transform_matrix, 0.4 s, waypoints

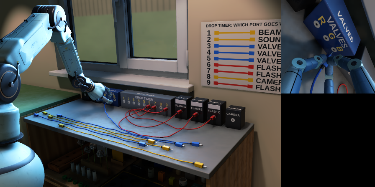R 650 213 52, 77 -3 -63, 27 -88 38, 5, tips 0 -12 146, 5 3 142, -11 9 147. Base. Camera -403 -844 484, 76 60 -27, 61 -79 -6
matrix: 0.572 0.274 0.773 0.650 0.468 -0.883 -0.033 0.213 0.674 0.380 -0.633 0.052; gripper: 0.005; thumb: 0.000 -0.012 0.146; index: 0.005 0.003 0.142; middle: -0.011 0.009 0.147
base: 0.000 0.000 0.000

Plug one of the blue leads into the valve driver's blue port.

matrix: 0.572 0.275 0.773 0.650 0.469 -0.883 -0.033 0.213 0.673 0.381 -0.633 0.051; gripper: 0.000; thumb: -0.001 0.002 0.139; index: -0.001 0.000 0.138; middle: 0.003 -0.007 0.136
